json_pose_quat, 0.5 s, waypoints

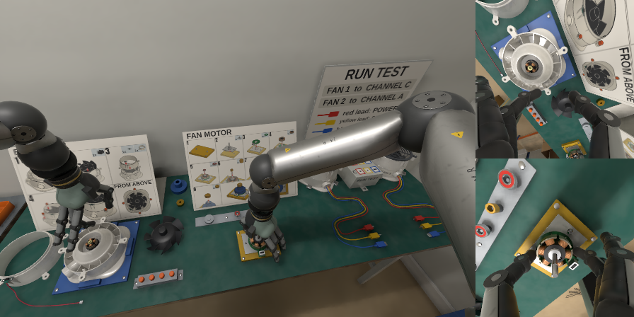R 429 -67 40, -1 -2 -100, -59 -81 2, 58, tips 0 -39 144, 23 79 145, 0 37 147, -23 78 145. L 446 399 160, 0 0 -100, 94 -34 0, 43, tips 0 32 145, 23 -101 130, 0 -29 147, -23 -101 130. Base. Camera 138 2 656, 74 0 -68, 0 -100 0
{"right": {"position": [0.429, -0.067, 0.040], "rotation": [0.009, 0.951, -0.308, 0.000], "gripper": 0.058, "thumb": [0.000, -0.039, 0.144], "index": [0.023, 0.079, 0.145], "middle": [0.000, 0.037, 0.147], "ring": [-0.023, 0.078, 0.145]}, "left": {"position": [0.446, 0.399, 0.160], "rotation": [0.002, 0.819, 0.573, 0.001], "gripper": 0.043, "thumb": [0.000, 0.032, 0.145], "index": [0.023, -0.101, 0.130], "middle": [0.000, -0.029, 0.147], "ring": [-0.023, -0.101, 0.130]}, "base": [0.000, 0.000, 0.000]}

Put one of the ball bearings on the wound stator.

{"right": {"position": [0.437, -0.068, 0.053], "rotation": [0.009, 0.951, -0.310, 0.000], "gripper": 0.069, "thumb": [0.000, -0.046, 0.145], "index": [0.023, 0.102, 0.129], "middle": [0.000, 0.041, 0.147], "ring": [-0.023, 0.102, 0.130]}, "left": {"index": [0.023, -0.103, 0.130], "ring": [-0.023, -0.103, 0.130]}}
